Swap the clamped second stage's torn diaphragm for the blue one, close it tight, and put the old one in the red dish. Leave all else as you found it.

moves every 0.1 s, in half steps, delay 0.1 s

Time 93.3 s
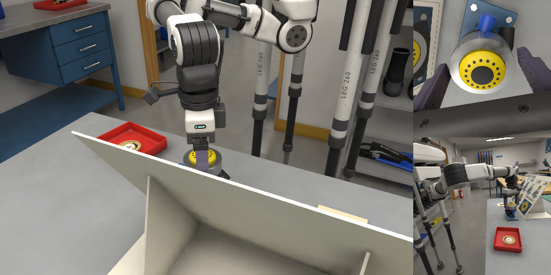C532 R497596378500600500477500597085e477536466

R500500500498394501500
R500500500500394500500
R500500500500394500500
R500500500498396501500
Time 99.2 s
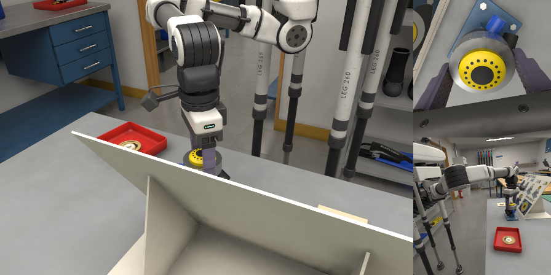C532 R497596378500600501469499595074e477536466

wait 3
R500500500500498500500
R500500500500506500500
R500500500500516500500
R500500500500526500500
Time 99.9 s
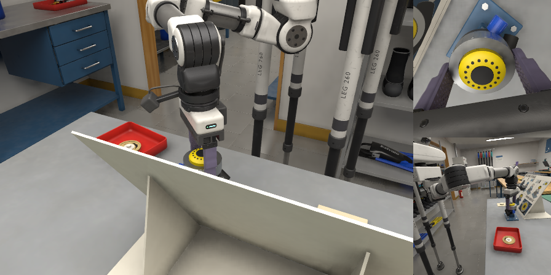C532 R497596378500600501467499594074e477536466

R500500500500528500500
R500500500500520500500
hold
R500500500500506500500
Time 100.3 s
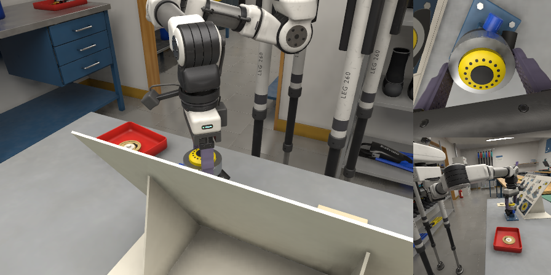C532 R497596378500600501479499598074e477535466

hold
R500500500500504500518
hold
hold
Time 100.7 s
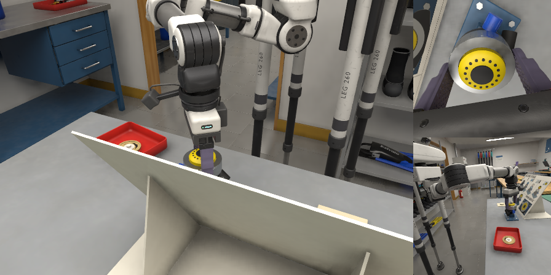C532 R497596378500600501480499598074e477535466

hold
R500496500
R500472500
R500446500497498504500
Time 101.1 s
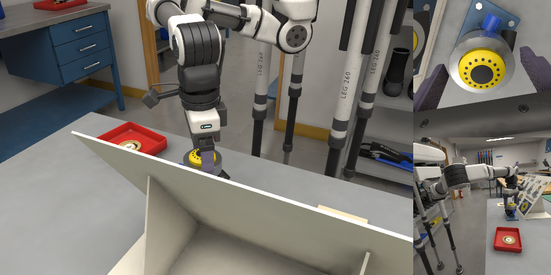C532 R497595378500600501481499598092e477535466

R502434504487490511500e502476523
R504432509479482517518e492494539
R511438522474480519500e491494554
R516444532475480521500e492488566
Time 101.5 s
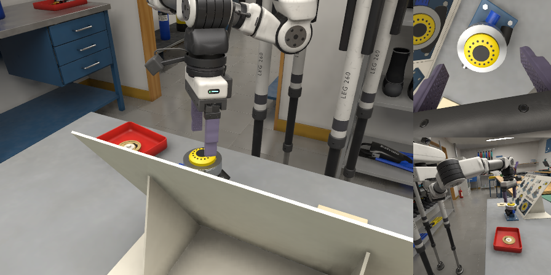C532 R498580380490599487471510595096e477531474

R524450544475480521500e489504568
R528452549475480521500e487516569
R527454551475480521500e493508572
R529456550477480520500
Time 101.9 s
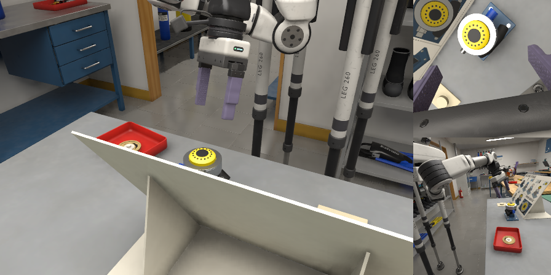C532 R503570389479592468456520588110e475531485

R526462545479484517500
R520470532484486512500
R510484520492492506500
hold
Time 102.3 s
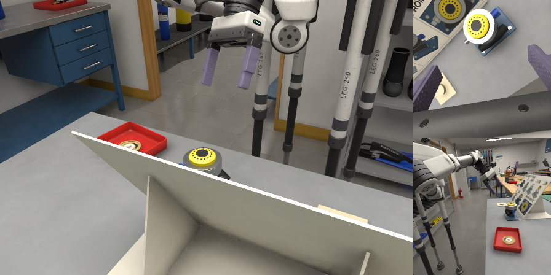C532 R508563397473584453444526579110e475532498

hold
hold
hold
hold
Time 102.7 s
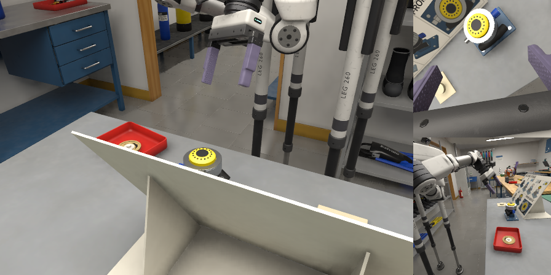C532 R508562397473584453444526578110e475532499

hold
hold
hold
hold
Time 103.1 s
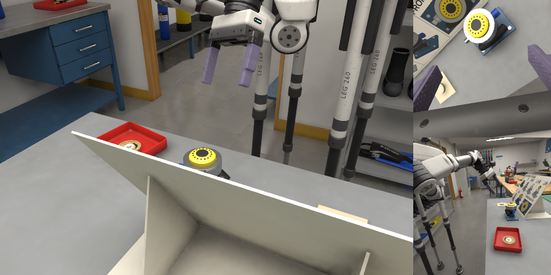C532 R508562397473584453444526578110e475532499

hold
hold
hold
hold
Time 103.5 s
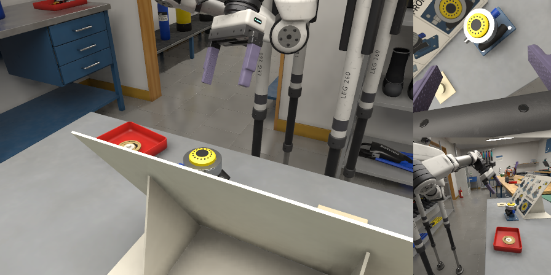C532 R508562397473584453444526578110e475532499

done
